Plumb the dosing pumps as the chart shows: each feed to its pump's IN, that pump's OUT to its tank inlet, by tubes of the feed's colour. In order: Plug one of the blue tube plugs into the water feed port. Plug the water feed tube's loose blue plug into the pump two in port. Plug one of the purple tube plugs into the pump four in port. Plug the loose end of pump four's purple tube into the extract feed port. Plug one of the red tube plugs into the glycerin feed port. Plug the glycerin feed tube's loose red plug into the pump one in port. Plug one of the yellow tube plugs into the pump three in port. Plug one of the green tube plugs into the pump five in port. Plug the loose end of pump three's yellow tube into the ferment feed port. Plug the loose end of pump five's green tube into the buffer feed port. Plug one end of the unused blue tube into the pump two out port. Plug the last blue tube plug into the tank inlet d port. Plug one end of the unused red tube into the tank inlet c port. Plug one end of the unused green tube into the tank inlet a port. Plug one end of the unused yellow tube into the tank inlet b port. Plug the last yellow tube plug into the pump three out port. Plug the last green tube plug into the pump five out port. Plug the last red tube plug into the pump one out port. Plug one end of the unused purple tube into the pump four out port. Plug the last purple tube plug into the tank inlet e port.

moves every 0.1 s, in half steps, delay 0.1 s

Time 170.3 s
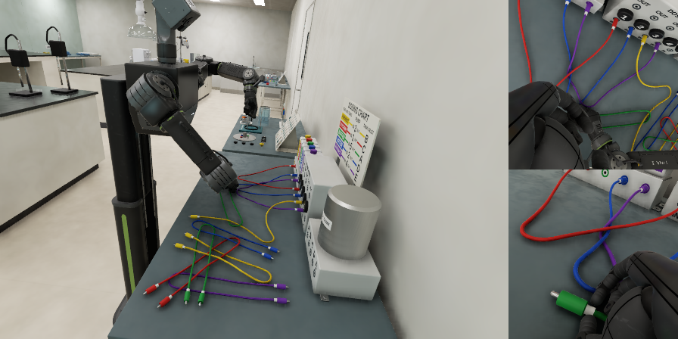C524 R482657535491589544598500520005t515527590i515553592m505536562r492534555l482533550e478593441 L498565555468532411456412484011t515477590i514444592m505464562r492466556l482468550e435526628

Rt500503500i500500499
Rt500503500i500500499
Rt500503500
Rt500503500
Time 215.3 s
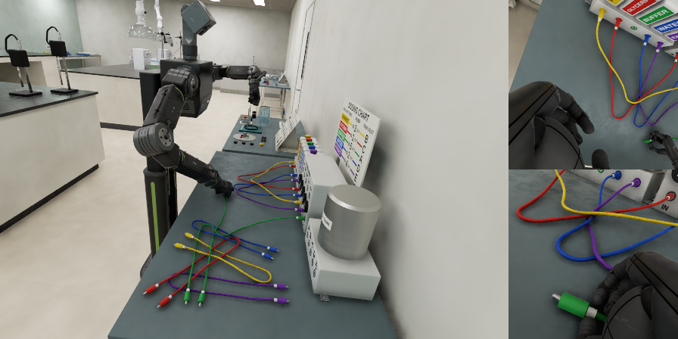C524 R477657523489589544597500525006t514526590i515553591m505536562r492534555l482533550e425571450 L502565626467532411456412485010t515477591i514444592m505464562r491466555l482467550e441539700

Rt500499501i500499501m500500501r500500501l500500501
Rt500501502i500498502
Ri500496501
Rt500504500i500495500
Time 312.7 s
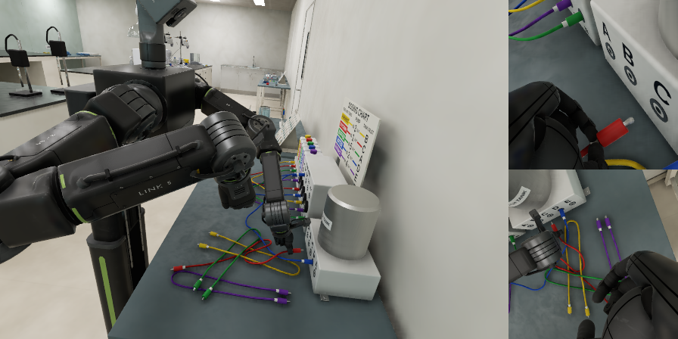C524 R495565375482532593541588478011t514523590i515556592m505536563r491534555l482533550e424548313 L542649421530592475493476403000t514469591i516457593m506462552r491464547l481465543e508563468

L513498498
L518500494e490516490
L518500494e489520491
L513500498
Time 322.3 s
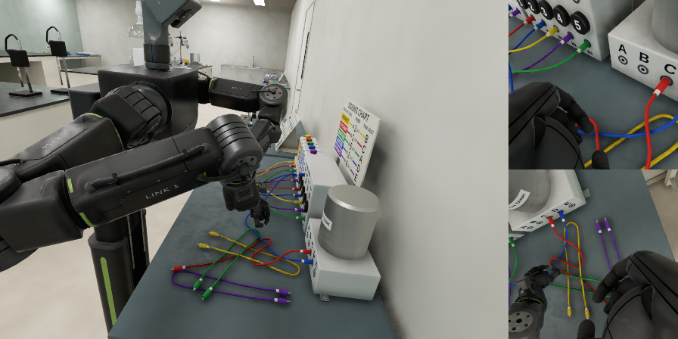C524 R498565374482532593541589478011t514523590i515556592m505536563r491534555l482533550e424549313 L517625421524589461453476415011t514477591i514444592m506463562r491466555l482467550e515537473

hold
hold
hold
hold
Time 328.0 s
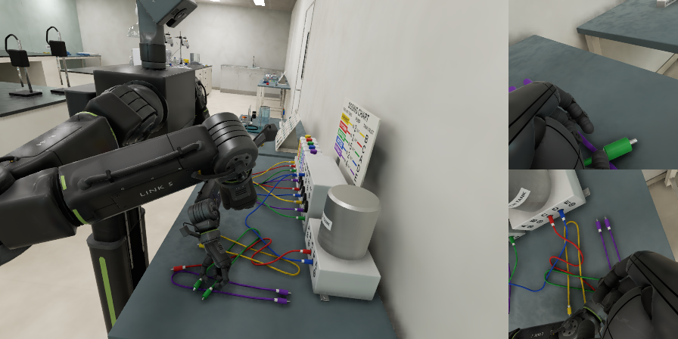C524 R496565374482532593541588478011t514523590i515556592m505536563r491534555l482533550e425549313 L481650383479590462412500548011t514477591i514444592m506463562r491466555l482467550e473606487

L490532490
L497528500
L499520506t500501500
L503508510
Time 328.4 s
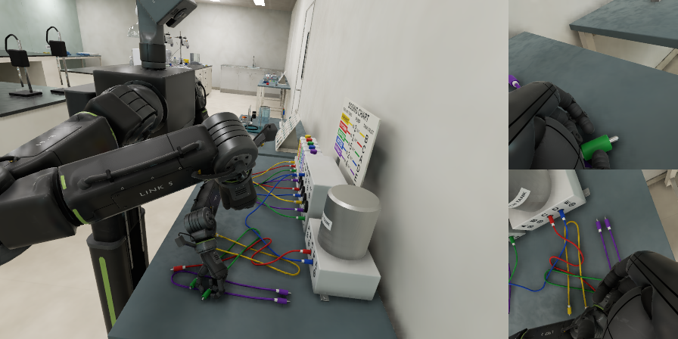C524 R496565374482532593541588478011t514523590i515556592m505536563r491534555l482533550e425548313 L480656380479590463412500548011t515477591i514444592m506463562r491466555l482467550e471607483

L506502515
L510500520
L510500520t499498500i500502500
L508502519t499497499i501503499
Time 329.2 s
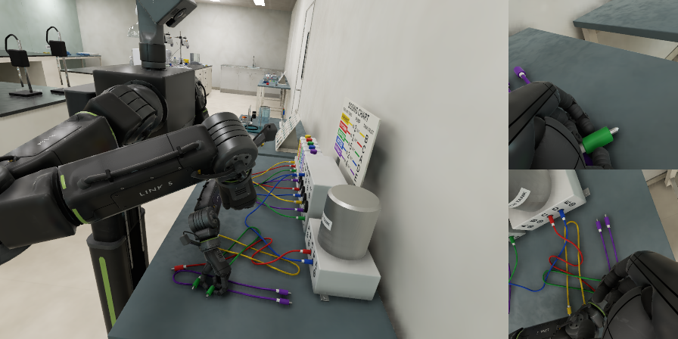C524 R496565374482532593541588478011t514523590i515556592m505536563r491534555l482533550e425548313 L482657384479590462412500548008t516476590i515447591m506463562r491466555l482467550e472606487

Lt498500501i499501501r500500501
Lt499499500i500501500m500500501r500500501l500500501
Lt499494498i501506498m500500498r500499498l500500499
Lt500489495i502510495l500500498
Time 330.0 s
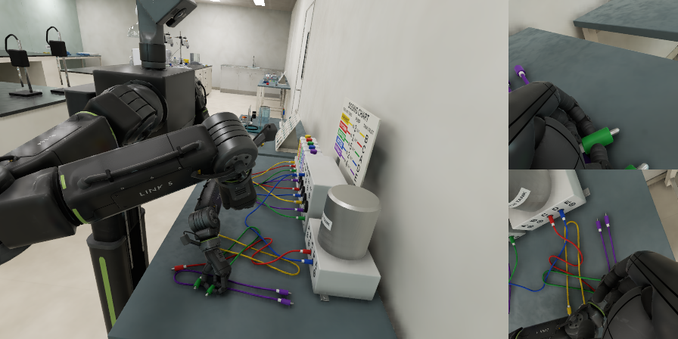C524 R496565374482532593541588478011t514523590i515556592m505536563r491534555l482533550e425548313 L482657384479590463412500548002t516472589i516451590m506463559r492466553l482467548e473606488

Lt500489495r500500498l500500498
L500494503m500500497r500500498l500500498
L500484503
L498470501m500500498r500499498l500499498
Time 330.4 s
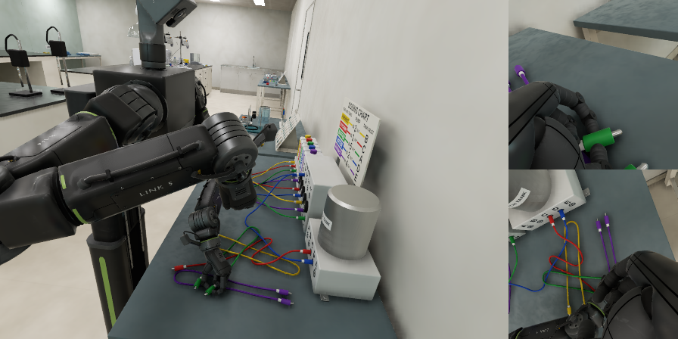C524 R496565374482532593541588478011t514523590i515556592m505536563r491534555l482533550e425548313 L482657384479590463412500548002t516472590i519451591m506463556r492466550l482467545e473606488

L498460501t501492497i498507497m500500498r500499498
L497450502t501495498i497504498m500499498
L497446502r500499499l500499499
L498460501
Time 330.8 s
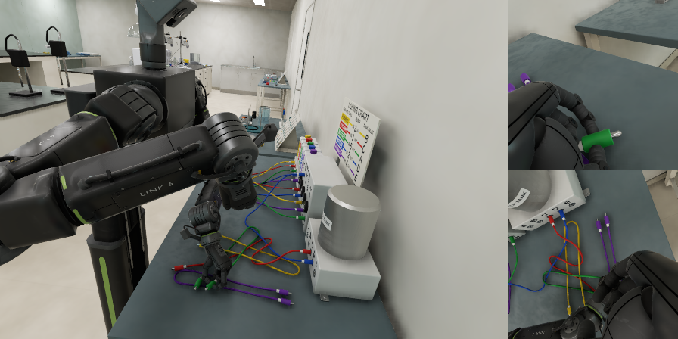C524 R496565374482532593541588478011t514523590i515556592m505536563r491534555l482533550e425548313 L482651384479590463412500548002t514472590i517451592m506463553r492465548l482466544e474606488

L498478501i501506497
hold
hold
hold
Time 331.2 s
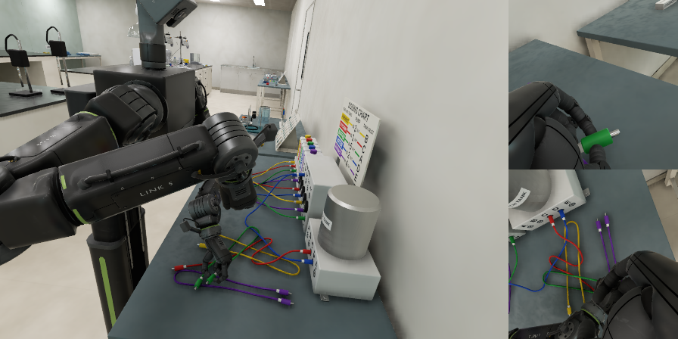C524 R496565374482532593541588478011t514523590i515556592m505536563r491534555l482533550e425548313 L482646384479590463412500548003t515472590i516451592m506462553r492464548l482465543e475605489

hold
L498508501
L497518502e502498496
L497530502t500495498r499499499
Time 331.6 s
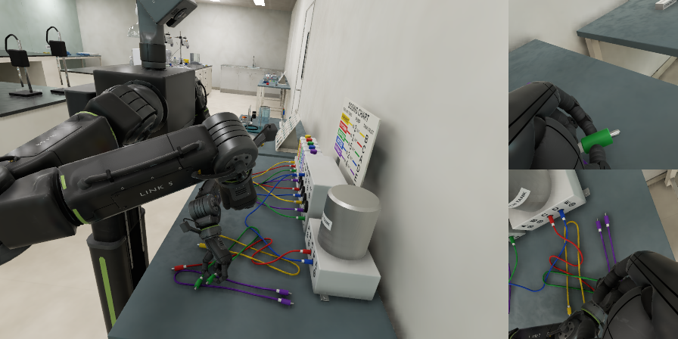C524 R496565374482532593541588478011t514523590i515556592m505536563r491534555l482533550e425548313 L482647384479590462412500548003t515472590i516451592m506462553r492464548l482465543e475605489

L497536502
L497536502
L498532504
L500524503
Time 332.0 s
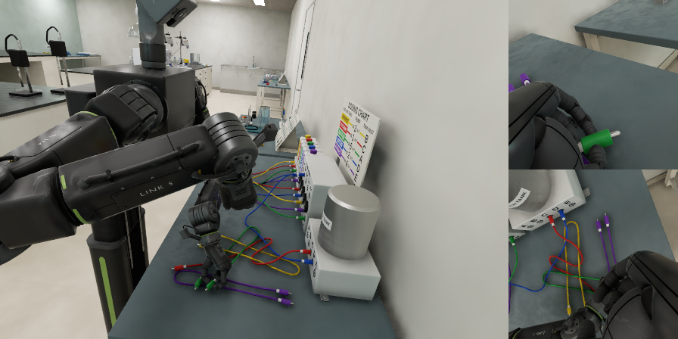C524 R496565374482532593541588478011t514523590i515556592m505536563r491534555l482533550e425548313 L482653384479590462412500548003t514472590i516451592m506462553r491464547l482465543e474606488

L498518501t500497499i501505498
Lt500499499i500502499
Lt500501500i500499500
Lt500501500i500498500
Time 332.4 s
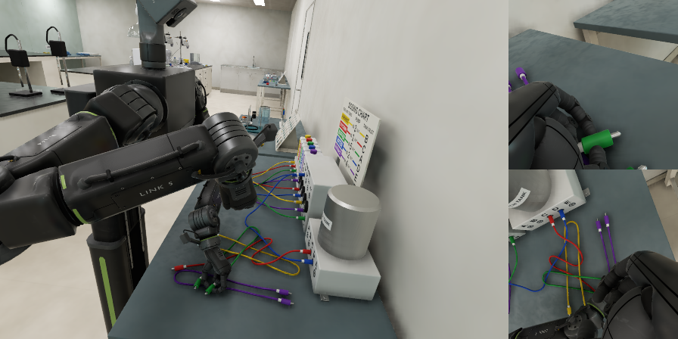C524 R496565374482532593541588478011t514523590i515556592m505536563r491534555l482533550e425548313 L482656384479590462412500548004t514473590i516451592m506462553r491464547l482465543e473606488

Lt500502500i500498500
Lt500502500i500498500
Lt500504500i500497500
Lt500503500
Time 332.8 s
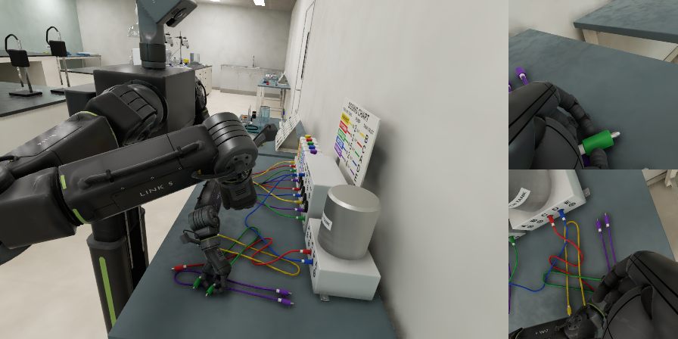C524 R496565374482532593541588478011t514523590i515556592m505536563r491534555l482533550e425548313 L482656384479590462412500548008t514475590i516448592m506462553r491464547l482465543e472606488

hold
hold
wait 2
L500496503
L499486506
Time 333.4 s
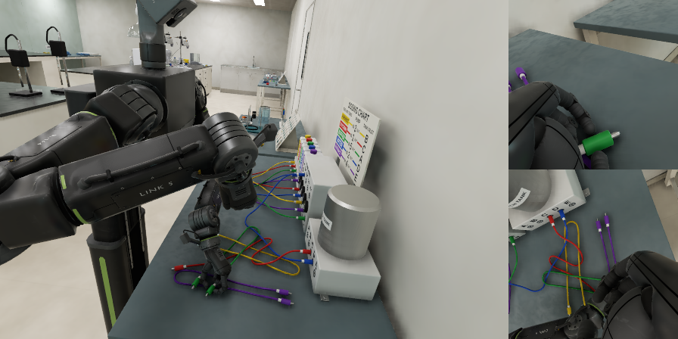C524 R496565374482532593541588478011t514523590i515556592m505536563r491534555l482533550e425548313 L482656384479590463412500548011t514478590i516446592m506462553r491464547l482465543e473606488

L500476507498500501500
L506464515t500499500i499499500m500501503r500500501l500501502
L511460526497500502500m500501506r500502505l501502503
L515464531497500502500i499499500m500501507r500501504l500501504
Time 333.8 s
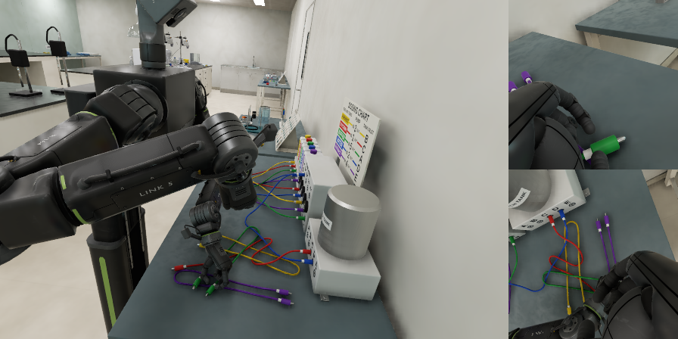C524 R496565374482532593541588478011t514523590i515556592m505536563r491534555l482533550e425548313 L482652386479590462412500548011t514477590i515445592m506463554r491464548l482466544e473606489

L515474531497500502500m500500506r500502505e522490534
L513484525r500501504l500500501
L508490519m500500502r500501504l500500501
L504494512r500500502l501500501
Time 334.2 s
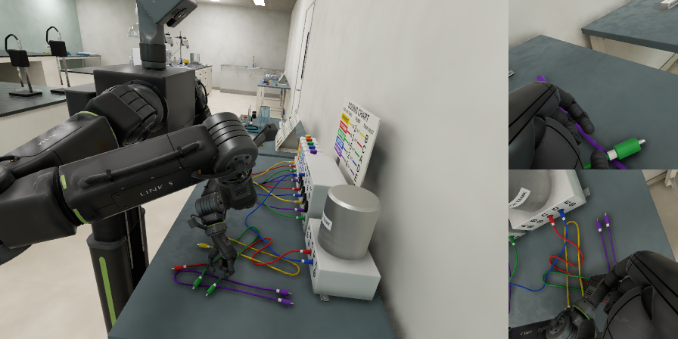C524 R496565374482532593541588478011t514523590i515556592m505536563r491534555l482533550e425548313 L485647390478589460412500548010t514477590i515445592m506463561r491466554l481467547e477604495

hold
Lm500500501r500500501l501500501
Ll500500501
Ll500500501
Ll500500501
L496502498t500502501i499498500
L491510487
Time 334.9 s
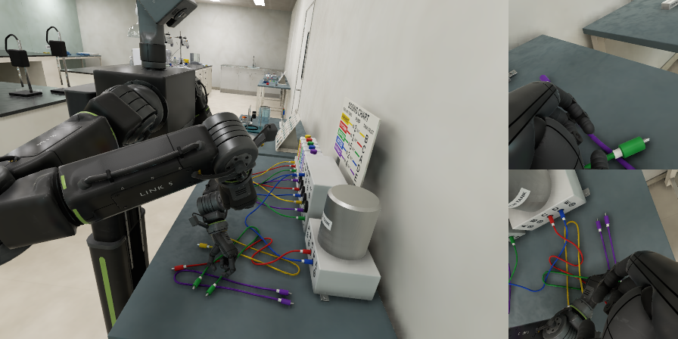C524 R496565374482532593541588478011t514523590i515556592m505536563r491534555l482533550e425548313 L486647391478589460412500548010t514477590i515445592m506463562r491466556l482467549e477604496

L488518477502502499500
L484526467t500501500
L484528467502502499500
L485528472502502499500
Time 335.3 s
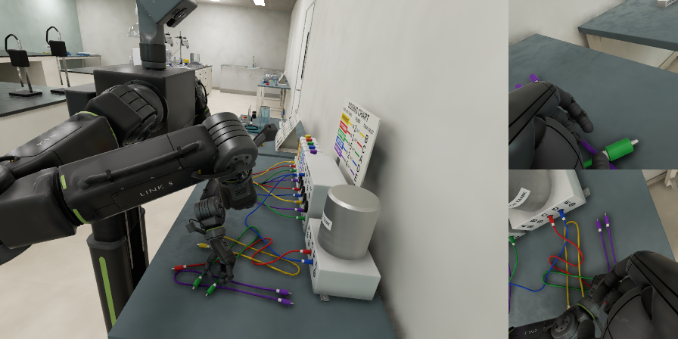C524 R496565374482532593541588478011t514523590i515556592m505536563r491534555l482533550e425548313 L484650387478590461413500549013t514479591i514443592m506463562r491466556l482467549e476605492

L489526478
L493526490
L496522498
L498518501
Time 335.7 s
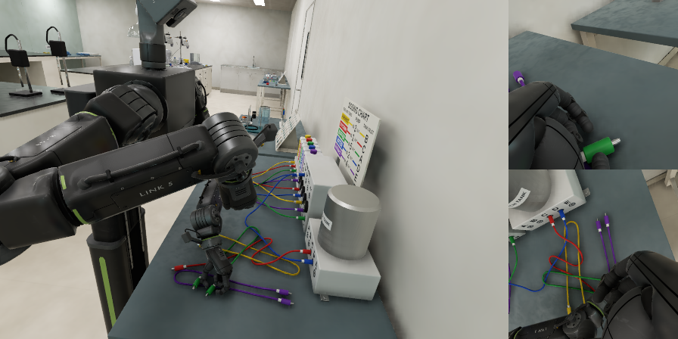C524 R496565374482532593541588478011t514523590i515556592m505536563r491534555l482533550e425548313 L482655383478590462413500550013t514479591i514443592m506463562r491466556l482467549e473606487

hold
L498504501
hold
L498504501499500498500
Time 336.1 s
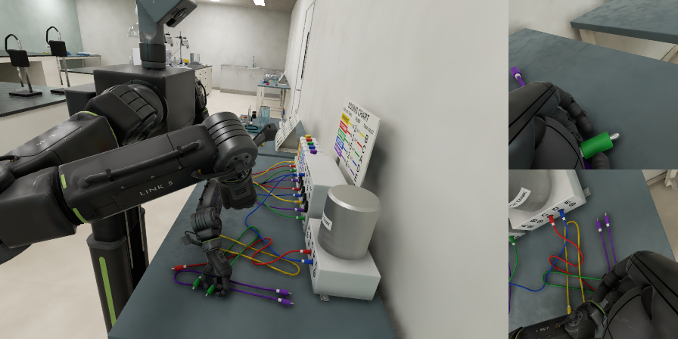C524 R496565374482532593541588478011t514523590i515556592m505536563r491534555l482533550e425548313 L482657383478590462413499550013t514479591i514443592m506463562r491466556l482467549e473606487

Lt501495500i501506500l501501501
hold
Li501506500
Lt500501500i501506500
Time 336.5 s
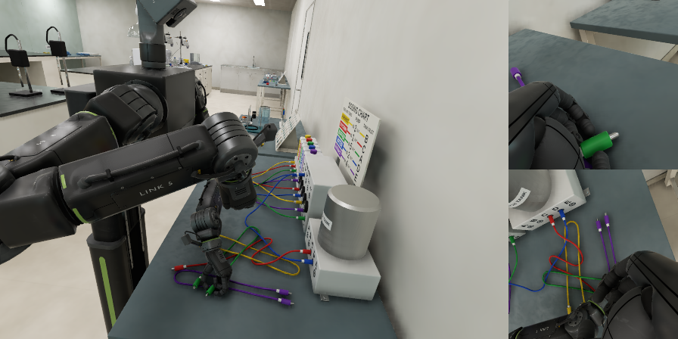C524 R496565374482532593541588478011t514523590i515556592m505536563r491534555l482533550e425548313 L482657383478590462413500550009t515478591i515448592m506463562r491466556l482467550e473606487

Li501506500
Li500506500
Li500506499
Li501506499
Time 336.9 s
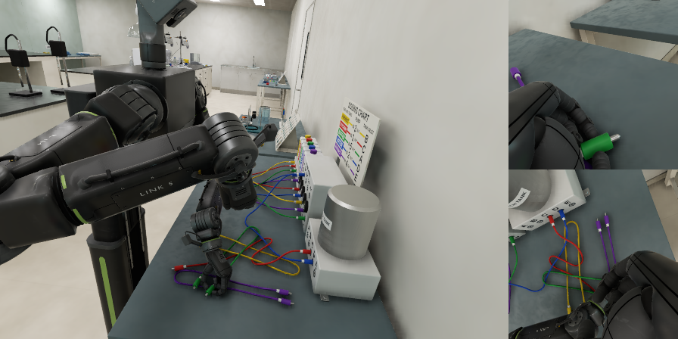C524 R496565374482532593541588478011t514523590i515556592m505536563r491534555l482533550e425548313 L482657383478590462413500550007t515479590i515454592m506463562r491467556l482468550e473606487

Lt500495499i501504497m500500499r500500499
Lt501490497i502508495m500500497r500500498l500500498
Lt501486495i502511492
Lt501487494m500500497r500500497l501500498
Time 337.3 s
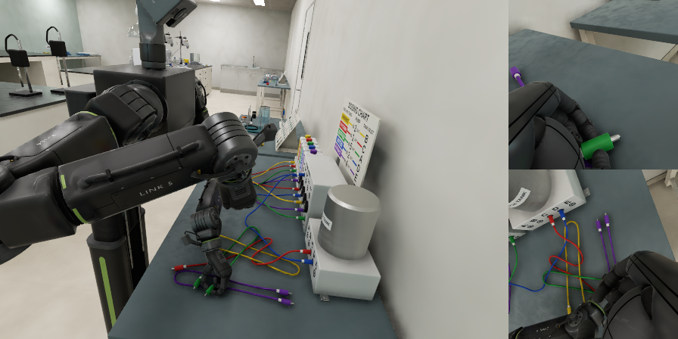C524 R496565374482532593541588478011t514523590i515556592m505536563r491534555l482533550e425548313 L482657383478590462413500550004t515476591i516455592m506463561r491466555l482467549e473606487

Li503513492m500500497l501500498
Lt500487494r500500498
Lm500500497r500500498l500500498
hold
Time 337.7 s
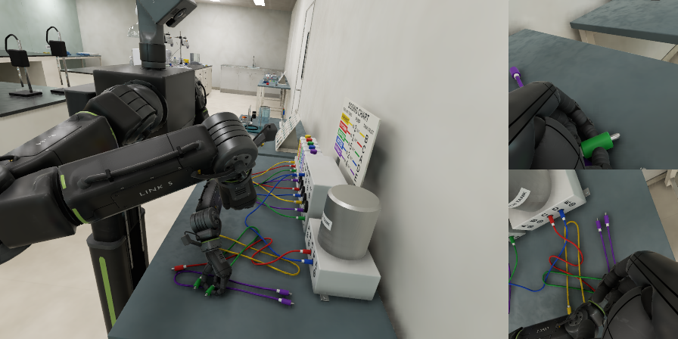C524 R496565374482532593541588478011t514523590i515556592m505536563r491534555l482533550e425548313 L482657383478590462413500550003t516475591i516455592m506463557r492467552l483467547e472606487

Lm500500497r500500498l500500498
hold
L501498502i503514491m500500498r500500498l500499498
L501492502
L501480502e513494501
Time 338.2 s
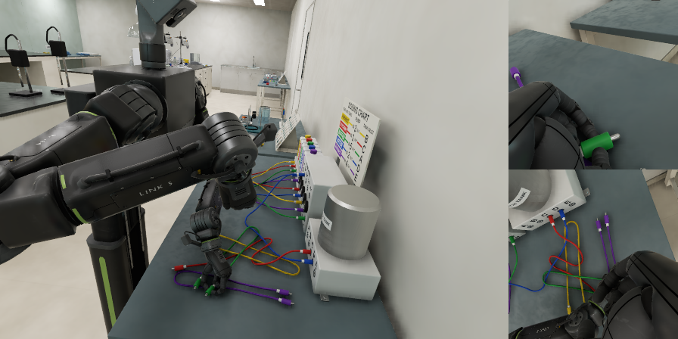C524 R496565374482532593541588478011t514523590i515556592m505536563r491534555l482533550e425548313 L482657383478590462413500550003t515475591i516455593m506463554r492467549l482467544e472606487

L500466503m500499499r500499499l500499499
L498454504
L498446504
L497452502
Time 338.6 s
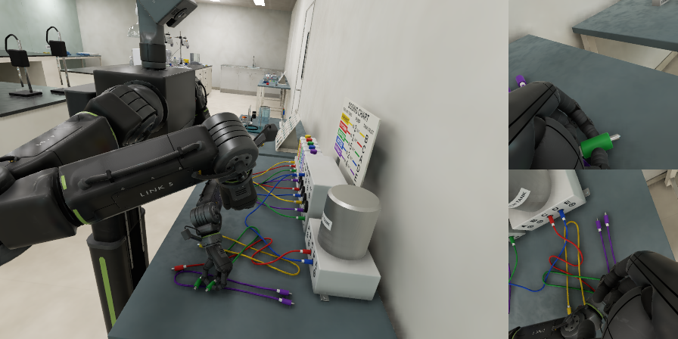C524 R496565374482532593541588478011t514523590i515556592m505536563r491534555l482533550e425548313 L482651383478590462413500550004t515475591i516455593m506462553r492466548l482466543e474605488

L498468501r500499499l500499500
hold
hold
hold
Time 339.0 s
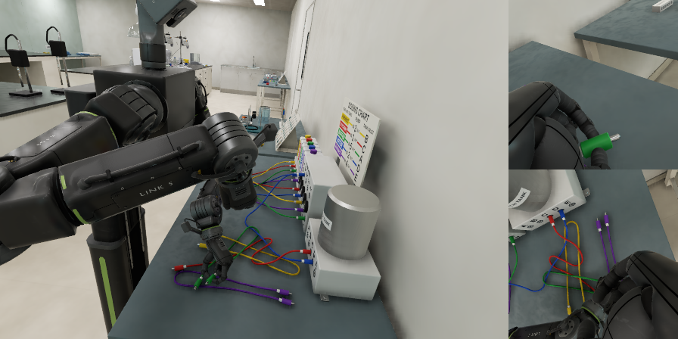C524 R496565374482532593541588478011t514523590i515556592m505536563r491534555l482533550e425548313 L482646383478590462413500550004t514475591i516455593m506462553r492465548l482465543e476605488

hold
L497508502r500499499
L495518503
L495530503
L495538503
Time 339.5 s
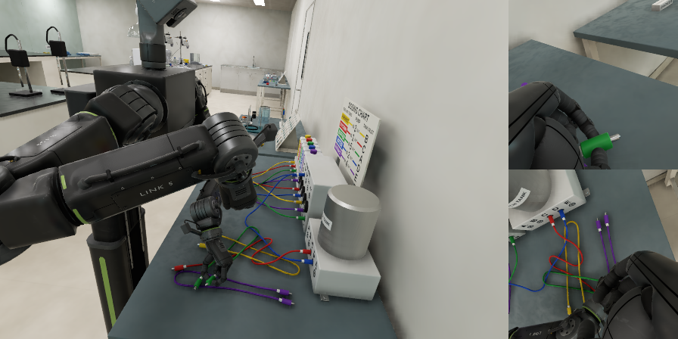C524 R496565374482532593541588478011t514523590i515556592m505536563r491534555l482533550e425548313 L482648383478590462413500550004t514475591i516455593m506462553r492464547l482465543e475605488

L495538503e495502496
L497532502e497502495
L498524504
L500518503t501490495i502511493
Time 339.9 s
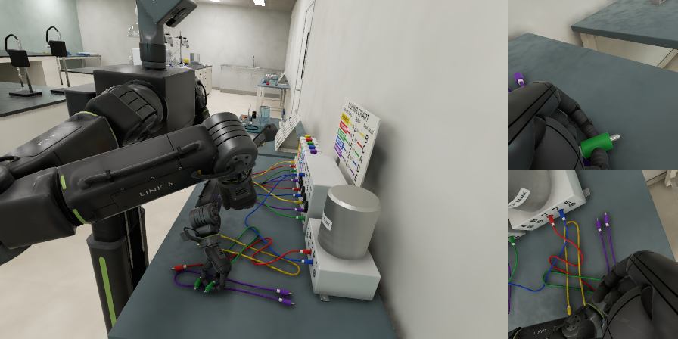C524 R496565374482532593541588478011t514523590i515556592m505536563r491534555l482533550e425548313 L482654384478590462413500550004t514475591i516455593m506462553r492464547l482465543e474606488

Lt501497499i501504498
Lt500501500i499500500
Lt500502500i500499500
Lt500502499i500499499
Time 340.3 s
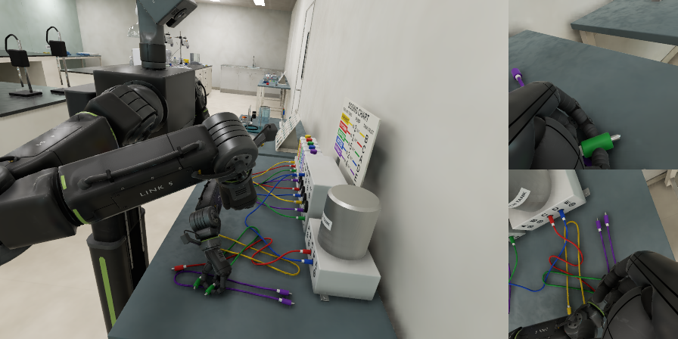C524 R496565374482532593541588478011t514523590i515556592m505536563r491534555l482533550e425548313 L482656384478590462413500550005t515476591i515453594m506462553r492464547l482465543e473606488

Lt499502499i500498499
Lt499505500i499493499m500500501r500501501l500501501
Lt499507500i499489499m500501505r500502503l500500502
Lt500505500i499492499m500502506r500501505l500501503
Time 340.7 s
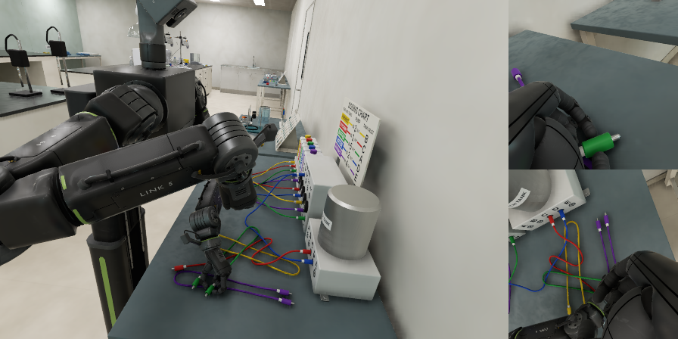C524 R496565374482532593541588478011t514523590i515556592m505536563r491534555l482533550e425548313 L482656384478590462413500550012t514480591i515449593m506462553r492465547l481465544e473606488

Lt500502500m499501506
Lm499500505r500500502l501502504
Lr500500502
L497496502
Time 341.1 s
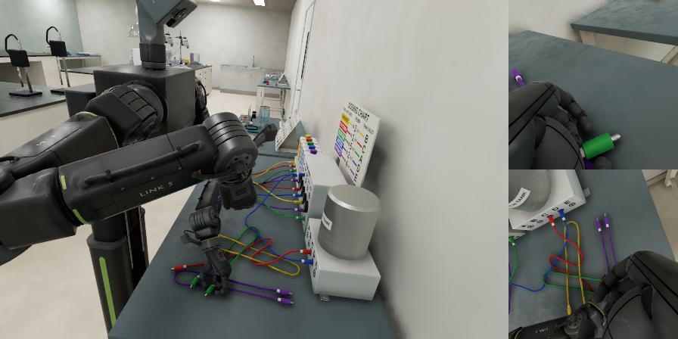C524 R496565374482532593541588478011t514523590i515556592m505536563r491534555l482533550e425548313 L482656384478590462413500550017t514483591i514443592m505464561r492466552l482467547e473606488

L499484506m500500501r500500502l500500502
L504472512
L515462528498500501500t500499500r500500502
L523458543t500498500
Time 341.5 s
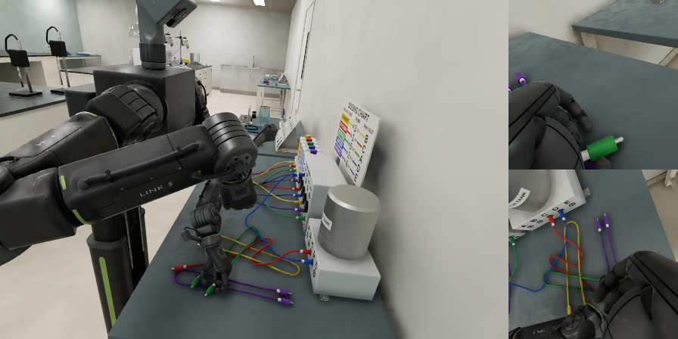C524 R496565374482532593541588478011t514523590i515556592m505536563r491534555l482533550e425548313 L482653385478590462413500550017t514483591i514442592m505464562r492466554l482467550e474606489

L526466550497500502500t500497500
L524476547t500496500
L517486534e519486533
L512490523
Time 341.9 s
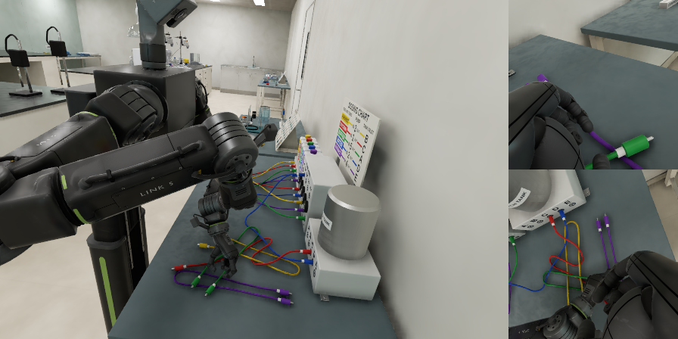C524 R496565374482532593541588478011t514523590i515556592m505536563r491534555l482533550e425548313 L486648392477589460413500550014t514480591i514442592m505464562r492466555l482467550e477604497

L508494514
hold
hold
hold
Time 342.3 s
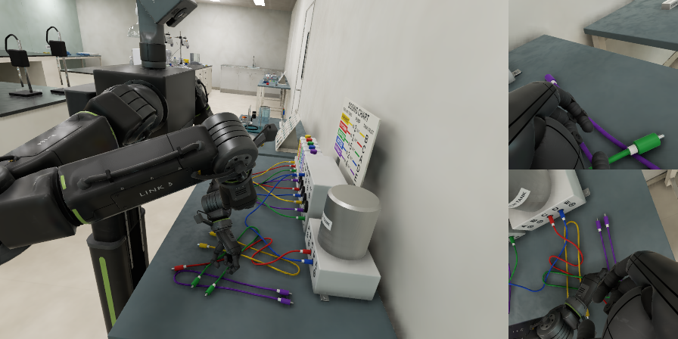C524 R496565374482532593541588478011t514523590i515556592m505536563r491534555l482533550e425548313 L488647394477589460413500550013t514478591i514442592m505464562r492466555l482467550e479603500

hold
L490506490t500501500
L481514474502500499500
L474522460503502498500
L471526452
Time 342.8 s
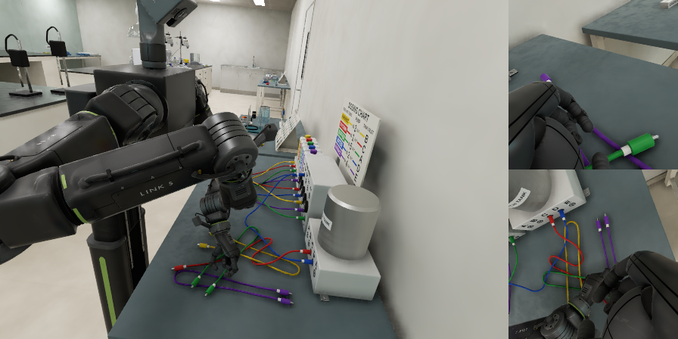C524 R496565374482532593541588478011t514523590i515556592m505536563r491534555l482533550e425548313 L486649392477589461413500550013t514479591i514442592m505464562r492466555l482467550e478603498

L472528454
L478528462502500499500
L484526477
L493524490
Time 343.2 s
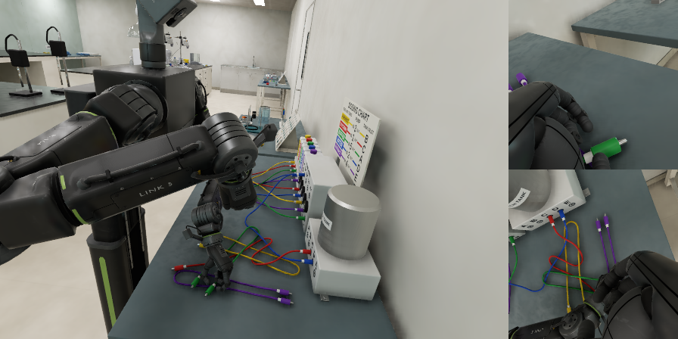C524 R496565374482532593541588478011t514523590i515556592m505536563r491534555l482533550e425548313 L482654384478590463414500551014t514479591i514442592m505464562r492466555l482467550e474605489

L496520498
L498514501
L498506501
hold
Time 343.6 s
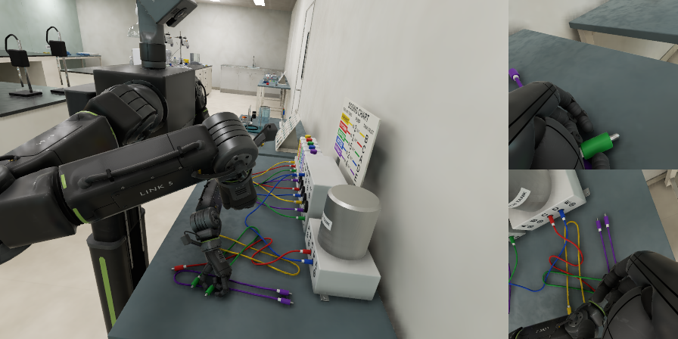C524 R496565374482532593541588478011t514523590i515556592m505536563r491534555l482533550e425548313 L482657383478590463414500551014t514479590i514442592m505464562r492466555l482467550e473606487

hold
Lt500497500i500503500
Lt501495500i501505500
Li501505500
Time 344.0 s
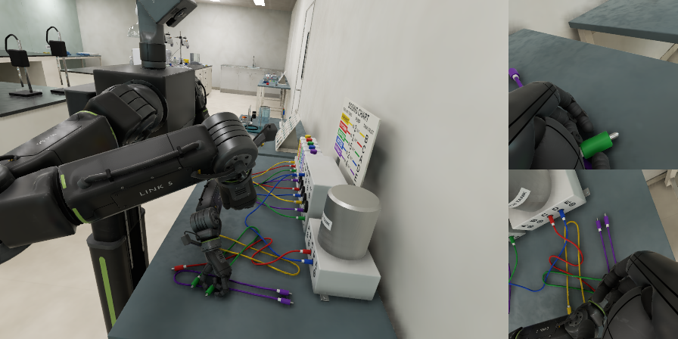C524 R496565374482532593541588478011t514523590i515556592m505536563r491534555l482533550e425548313 L482657383477590463414499551013t514479590i514444592m505464562r492466555l482467550e473606487

Lt500497500i500505500
Lt499501500i500505500
Li500505500
Li501505500
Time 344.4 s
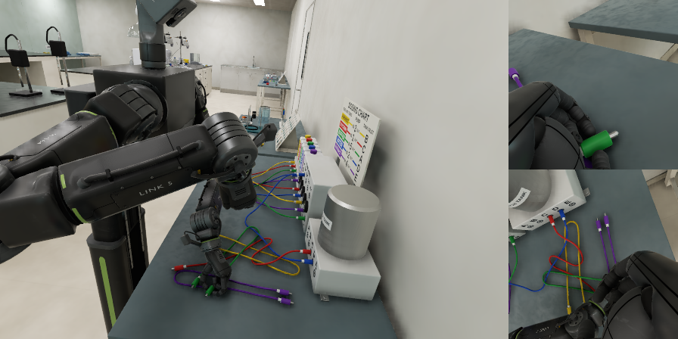C524 R496565374482532593541588478011t514523590i515556592m505536563r491534555l482533550e425548313 L482657383477590463414499551008t515478590i515450592m505464562r492466555l482467550e473606487

Li501505500
Li501505499
Li500501499
Lt500494499i500505497m500500499l500500499
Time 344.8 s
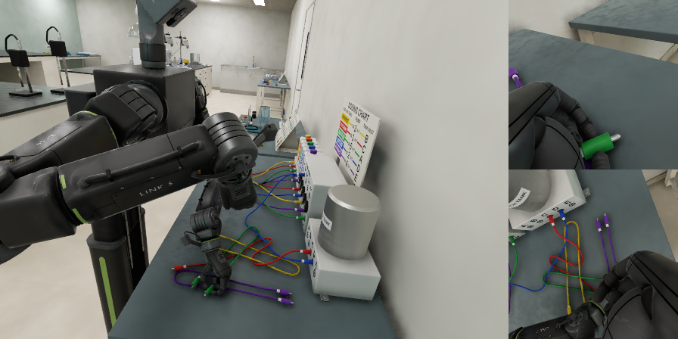C524 R496565374482532593541588478011t514523590i515556592m505536563r491534555l482533550e425548313 L482657383477590463414499551007t514478590i516454592m505464562r492466555l482467550e473606487

Lt501490497i502509494m500500497r500500497l501500498
Lt501487495i502511493
Lt501488495i503512493m500500497l501500498
Lt500488495m500500497r500500498l500500498
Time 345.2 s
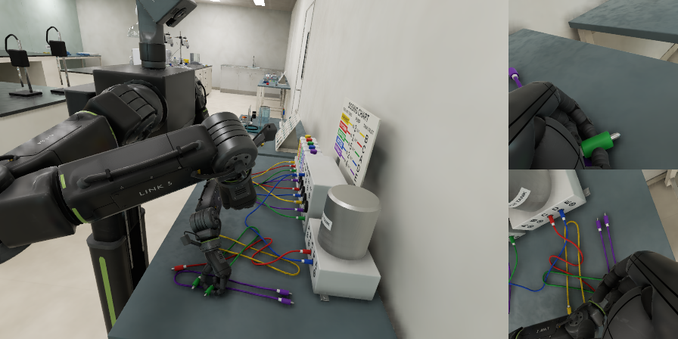C524 R496565374482532593541588478011t514523590i515556592m505536563r491534555l482533550e425548313 L482657383478590463414499551003t515475590i516455591m505464559r492466553l483467548e473606487

Lr500500498l500500498
Li503513492m500500497r500500498l500500498
L500504503
L500502503t501488494m500500498r500500498l500499498e506498498
L500496503
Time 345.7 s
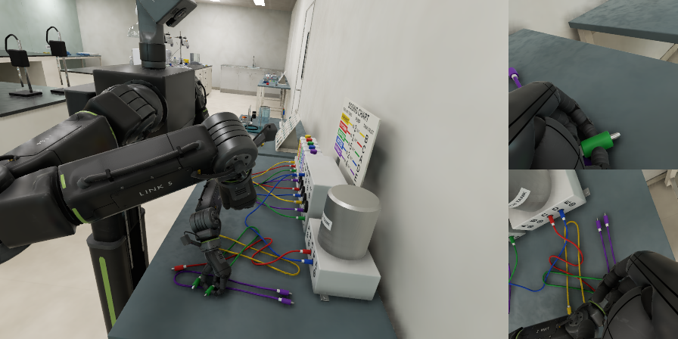C524 R496565374482532593541588478011t514523590i515556592m505536563r491534555l482533550e425548313 L482657383478590463414499551003t515475590i516454592m505464555r492466550l482467546e473606487

L501486502m500499498r499500498l500499498
L500472503
L498460501
L497450502m500499499r500499499l500499499
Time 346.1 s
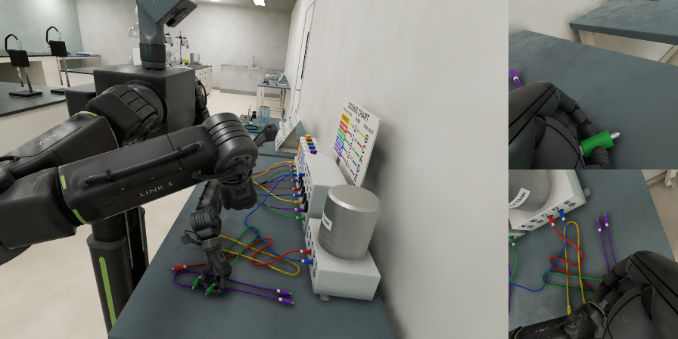C524 R496565374482532593541588478011t514523590i515556592m505536563r491534555l482533550e425548313 L482655383478590463414500551003t516474590i515454592m505463553r491466548l482466544e474606487

L497446502
L500458503
hold
hold
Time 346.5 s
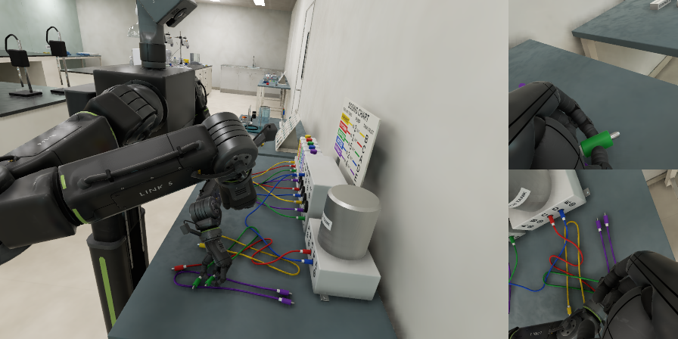C524 R496565374482532593541588478011t514523590i515556592m505536563r491534555l482533550e425548313 L482647383478590463414500550004t516474590i515454592m505462553r492465547l482465543e475605488

Lr500499499
hold
hold
L497508502
L495518503e499500498
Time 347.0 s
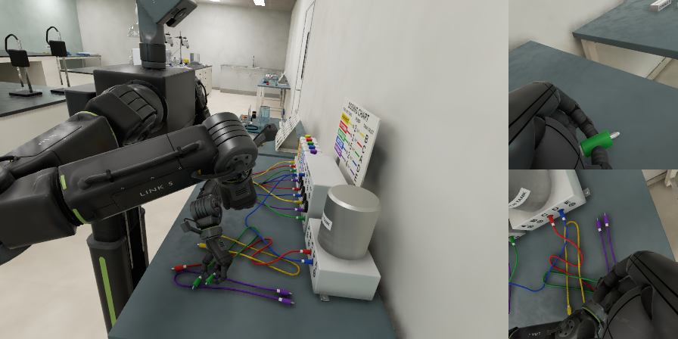C524 R496565374482532593541588478011t514523590i515556592m505536563r491534555l482533550e425548313 L482646383478590463414500551004t516474590i515454592m505462553r492464547l482465543e476605488

L492530503e496502498
L493536505
L495538503
L495532503
